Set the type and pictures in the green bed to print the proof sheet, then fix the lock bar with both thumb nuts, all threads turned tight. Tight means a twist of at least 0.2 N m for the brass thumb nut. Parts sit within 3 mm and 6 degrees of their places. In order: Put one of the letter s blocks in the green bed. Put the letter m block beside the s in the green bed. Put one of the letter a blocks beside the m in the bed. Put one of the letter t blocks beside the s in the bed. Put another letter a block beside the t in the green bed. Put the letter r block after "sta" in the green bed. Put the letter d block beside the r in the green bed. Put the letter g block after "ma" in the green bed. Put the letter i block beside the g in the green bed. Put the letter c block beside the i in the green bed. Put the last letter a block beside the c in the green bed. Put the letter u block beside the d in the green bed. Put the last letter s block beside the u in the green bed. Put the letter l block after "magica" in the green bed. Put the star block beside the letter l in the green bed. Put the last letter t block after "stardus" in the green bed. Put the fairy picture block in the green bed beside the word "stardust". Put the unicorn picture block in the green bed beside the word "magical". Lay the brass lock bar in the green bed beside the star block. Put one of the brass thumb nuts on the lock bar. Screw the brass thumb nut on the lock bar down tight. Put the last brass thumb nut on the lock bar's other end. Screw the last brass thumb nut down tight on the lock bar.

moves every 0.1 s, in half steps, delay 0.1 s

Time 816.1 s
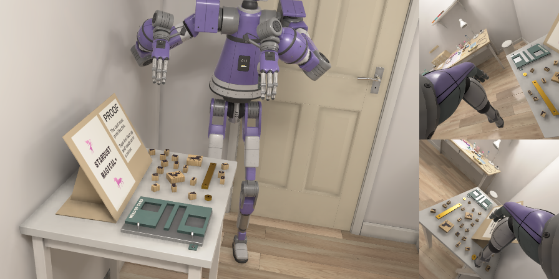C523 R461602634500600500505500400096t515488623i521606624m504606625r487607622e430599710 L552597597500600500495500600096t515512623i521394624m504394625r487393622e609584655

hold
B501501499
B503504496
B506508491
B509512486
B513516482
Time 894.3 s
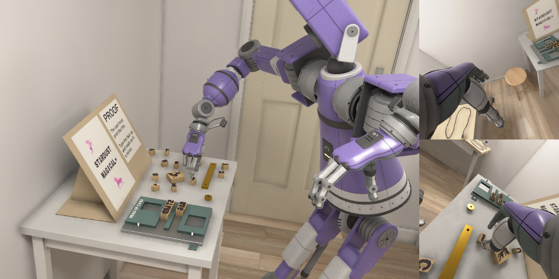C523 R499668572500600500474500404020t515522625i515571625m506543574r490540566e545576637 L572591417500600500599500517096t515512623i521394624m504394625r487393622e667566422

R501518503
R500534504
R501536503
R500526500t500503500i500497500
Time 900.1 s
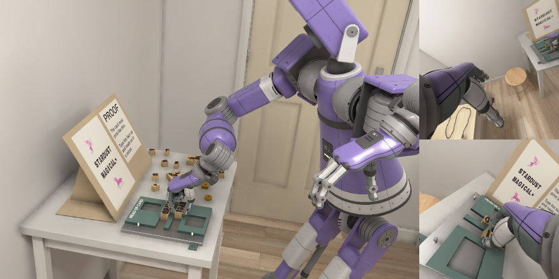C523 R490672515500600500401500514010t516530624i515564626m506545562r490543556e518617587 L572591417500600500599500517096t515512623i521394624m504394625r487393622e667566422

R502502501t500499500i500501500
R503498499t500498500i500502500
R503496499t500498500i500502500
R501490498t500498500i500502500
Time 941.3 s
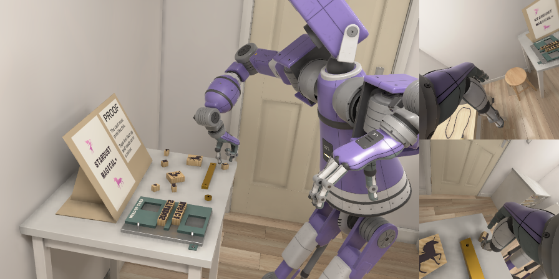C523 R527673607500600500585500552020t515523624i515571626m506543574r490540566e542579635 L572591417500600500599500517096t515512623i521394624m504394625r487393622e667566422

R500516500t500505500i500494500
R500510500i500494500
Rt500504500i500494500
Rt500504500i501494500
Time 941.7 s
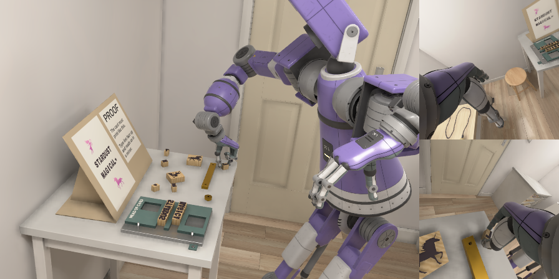C523 R527676607500600500585500552013t515527624i515566626m506543574r490540566e541581634 L572591417500600500599500517096t515512623i521394624m504394625r487393622e667566422

Ri501493500
Rt500502500i500496499
R500498500t500506498i500493497m500500499r500500499
R500492500t501511497i501489496m501500497r500500497
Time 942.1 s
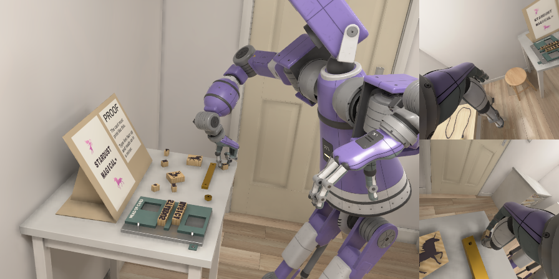C523 R527676607500600500585500552011t515527625i515563626m506543574r490540566e541581634 L572591417500600500599500517096t515512623i521394624m504394625r487393622e667566422

R500482500t501512497
R500466500t501513497i502489497m500500497r500500497
R499456497500504500500m500500497r500500497
R491464478500518500500t501512497m500500497
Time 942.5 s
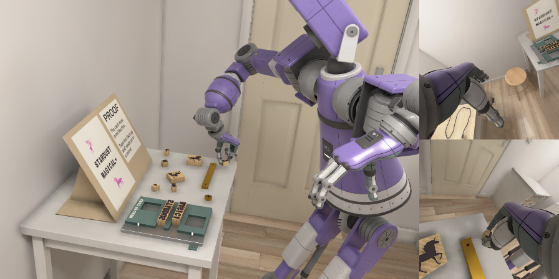C523 R527671607500600500585500552010t515528624i515562625m507543570r490540562e542579635 L572591417500600500599500517096t515512623i521394624m504394625r487393622e667566422

R479478452500536500500m500500497r500500497
R462484419500564500500
R451484393501588498500m500500497r500501497
R446484379500598500500e453520468
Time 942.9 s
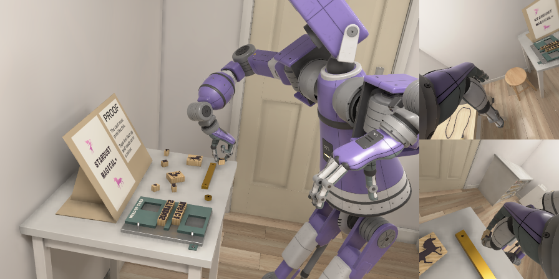C523 R521666595499600500598501520010t515529624i516563626m507544567r490540559e540580634 L572591417500600500599500517096t515512623i521394624m504394625r487393622e667566422

R449486383498598499500m500500497r500501498
R450488386497600501500
R453492387498602499500
R454494390500602500500m500501499r500501499
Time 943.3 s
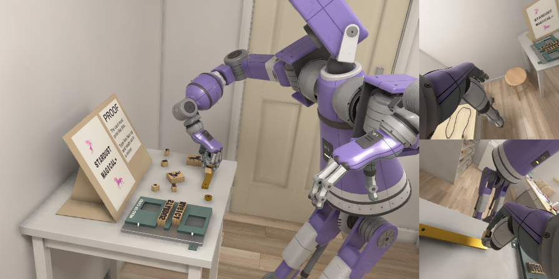C523 R511663571500600501588500452010t515529624i516563626m507544564r490541557e532584628 L572591417500600500599500517096t515512623i521394624m504394625r487393622e667566421

R457494394499604502500
R462496401499600502500
R465498404498598504500e492500494
R468500417498588504500
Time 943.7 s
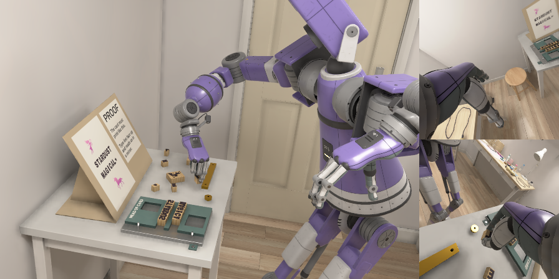C523 R502662550501600502534501406010t515529624i516563626m507545563r490542556e530586626 L572591417500600500599500517096t515512623i521394624m504394625r487393622e667566422

R475498429496578503500
R481498439497568501500
R482498437497568501500e490536479
R481500439499568502500e496562476
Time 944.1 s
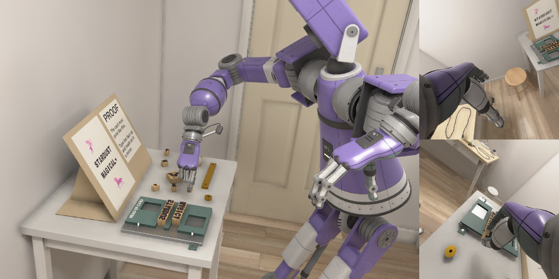C523 R497662535501600501480501402010t515529624i516563626m507545563r490542556e527587623 L572591417500600500599500517096t515512623i521394624m504394625r487393622e667566422

R481502439501572503500e500582464
R479502434500582504500e493592443
R477502426500596504500e485598414
R477506424500602504500e480600387
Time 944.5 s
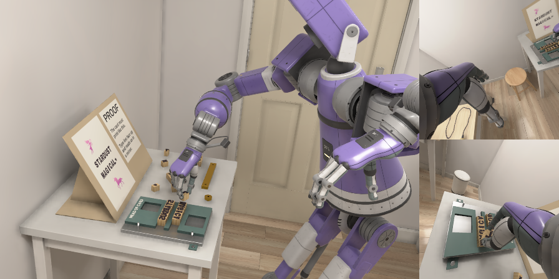C523 R493662522502600501432502427010t515529624i516563626m507545563r490542556e525602615 L572591417500600500599500517096t515512623i521394624m504394625r487393622e667566422

R480508428500602504500e484592367
R486512435501596503500e492580360
R490512444501584503500e499560368
R494512459503564504500
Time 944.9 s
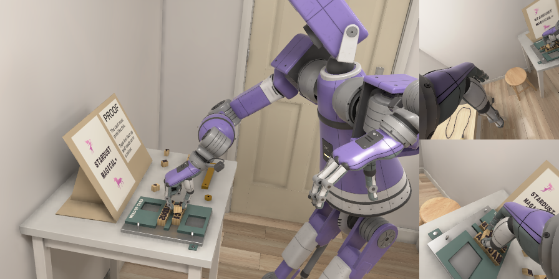C523 R489664507502600499401501488010t515529624i516563626m507545563r490542556e522620590 L572591417500600500599500517096t515512623i521394624m504394625r487393622e667566421

R495510473503544504500
R497504487502522501500
hold
R500500500
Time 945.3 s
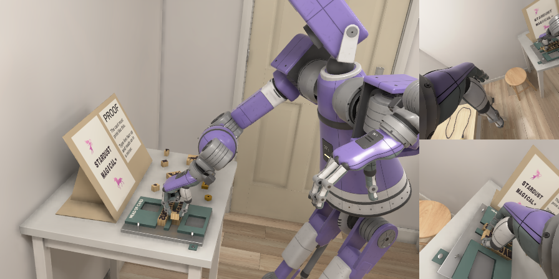C523 R488665503501600500401501515010t515529624i516563626m507545563r490542556e523626574 L572591417500600500599500517096t515512623i521394624m504394625r487393622e667566421

R500500500501500503500
hold
hold
R501514498500502500500
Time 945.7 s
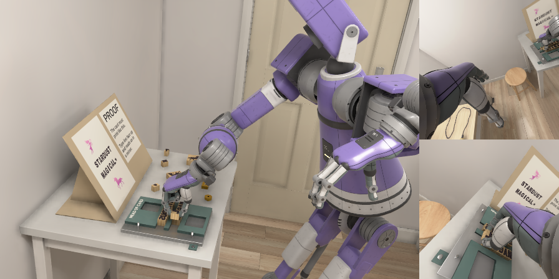C523 R488665503500600500401500515010t515529624i516563626m507545563r490542556e523626574 L572591417500600500599500517096t515512623i521394624m504394625r487393622e667566422

R501528498500506500500t502512497r500501500
R501532498
R500524500
R500518500
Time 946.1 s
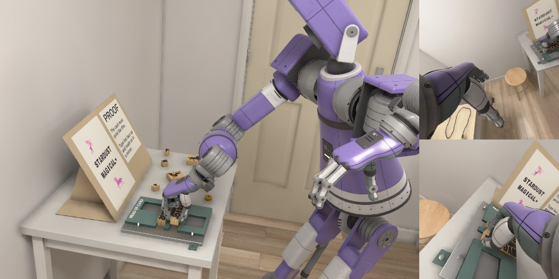C523 R488670502500600500402500518010t516529624i516563626m507545563r490543556e524628573 L572591417500600500599500517096t515512623i521394624m504394625r487393622e667566422

R499514502
R501508503
hold
R501500503
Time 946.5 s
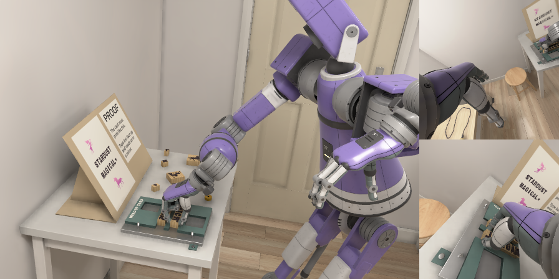C523 R488673503500600500402500518010t516529624i516563626m507545563r490543556e525629573 L572591417500600500599500517096t515512623i521394624m504394625r487393622e667566422

hold
hold
hold
R500502500t501506499i501494499
Rt499500500i500499500
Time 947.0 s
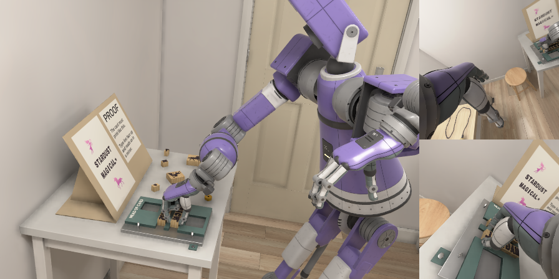C523 R488673503500600500402500518010t516529624i516563626m507545563r490543556e525629574 L572591417500600500599500517096t515512623i521394624m504394625r487393622e667566422

R503500499t500499500i500501500
R504498500t500498500i500502500
R503496499t500498500i500502500
R502492501t500498500i500502500
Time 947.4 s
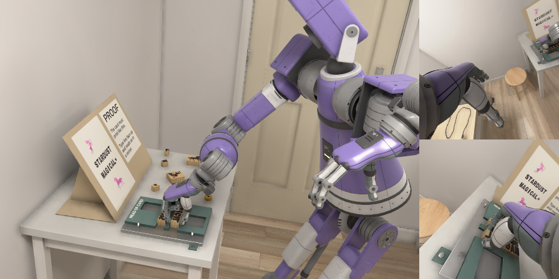C523 R489673503500600500402500518013t516527625i516565626m507545563r490543556e525629573 L572591417500600500599500517096t515512623i521394624m504394625r487393622e667566422

R500482500t500499500
R498476504500498500500i500502500m500499504r500498504
R489476521500488500500t500497500i500505500m500499507r500497506e487482531
R480482546500478500500i499504499m500498507r500497507e487472567
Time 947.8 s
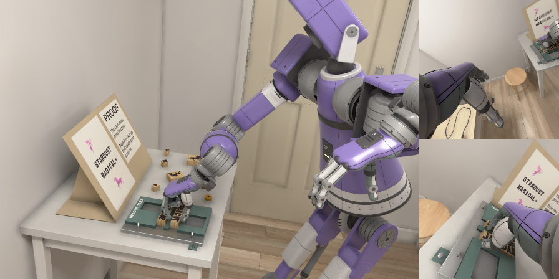C523 R489669503500600500401500516015t516525624i516567626m507544565r490542558e525628574 L572591417500600500599500517096t515512623i521394624m504394625r487393622e667566422

R469486576501464498500m500500506r500499506e491458607
R462488595499452497500m499500504e502444631
R456492607498446499500i500501500e512428642
R456496606498446499500m500501502r500500501e521420629
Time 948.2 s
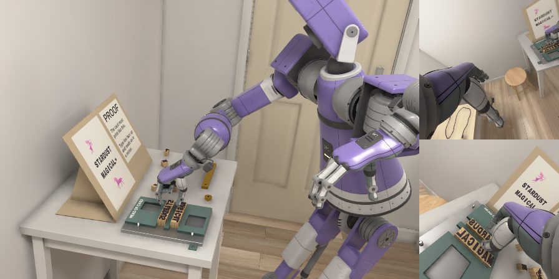C523 R482666520500600500401500488019t516523624i515571625m506543573r490540565e523620593 L572591417500600500599500517096t515512623i521394624m504394625r487393622e667566422

R456498606500448500500e525418611
R456500607500446500500e528416597
R458508607498446499500
R457510604498448499500
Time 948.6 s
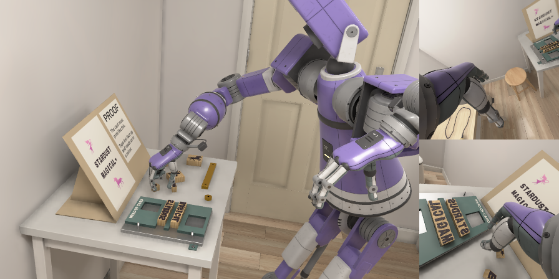C523 R473666541500600501413501451020t516523624i515572625m507544574r490540566e528603617 L572591417500600500599500517096t515512623i521394624m504394625r487393622e667566422

R463510584498460499500
R473510558497474501500
R485508530499486502500
hold
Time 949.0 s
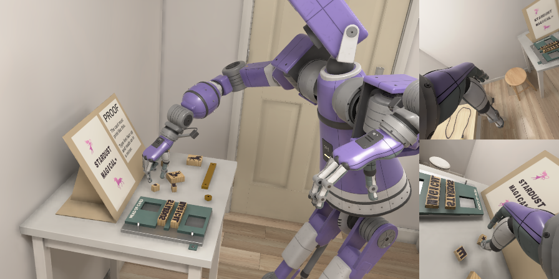C523 R467668557500600500428500431020t516522624i515572625m507544574r490540566e531593625 L572591417500600500599500517096t515512623i521394624m504394625r487393622e667566422

hold
hold
hold
R502518501
R501534503
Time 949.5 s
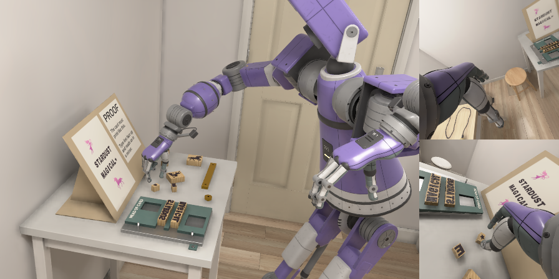C523 R466669557500600500428500430020t516522624i515572625m507544574r490540566e531593625 L572591417500600500599500517096t515512623i521394624m504394625r487393622e667566422

R501538503
R499526502t500503500i500498500
R500516500t500505500i500496500
R500508500i500496500
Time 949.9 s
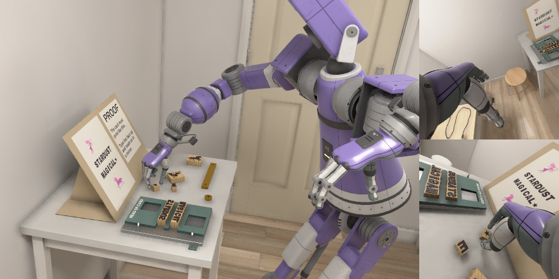C523 R467675558500600500428500430019t516524624i515571625m507544574r490540566e531596623 L572591417500600500599500517096t515512623i521394624m504394625r487393622e667566422

Rt500505500i500495500
Rt500504500i500496500
Rt499504500i500495500
Rt499500500i500499500
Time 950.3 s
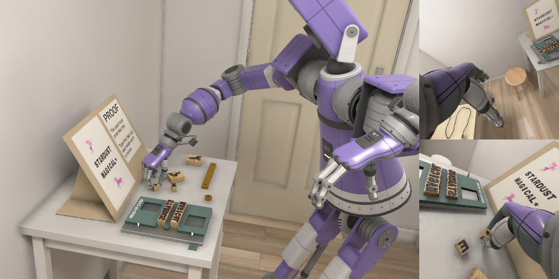C523 R467676558500600500428500430011t516529625i515566625m507544574r490540566e531597623 L572591417500600500599500517096t515512623i521394624m504394625r487393622e667566422

R500498500t500504499i501496499
R500492500t501509497i501492497m500500497r500500497
R500482500t501512497i501489497
R500468500m500500497r500500497
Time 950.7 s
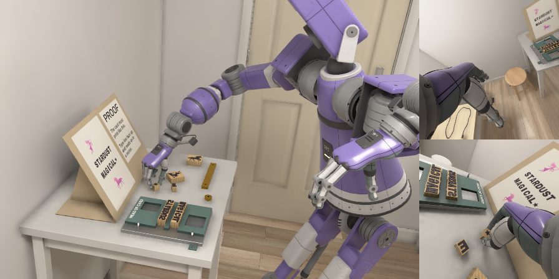C523 R467675558500600500428500430009t515530624i515565625m507544573r490540564e531596623 L572591417500600500599500517096t515512623i521394624m504394625r487393622e667566422

R502460496500496500500m500500497r500500497
R505464485500482500500m500500497
R512474466500464500500m500500497r500500497
R520478443501440498500
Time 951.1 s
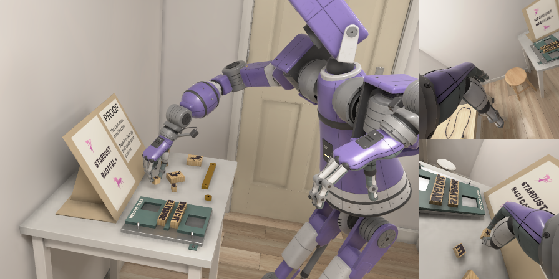C523 R467668556500600500435500424009t515530624i515565625m507544569r490540561e531593625 L573591417500600500599500517096t515512623i521394624m504394625r487393622e667566422

R526476426501420498500m500500497r500501497
R528478416498410499500
R531484415498410499500e451524433
R531490415500408500500m500500497r500501498e444524419
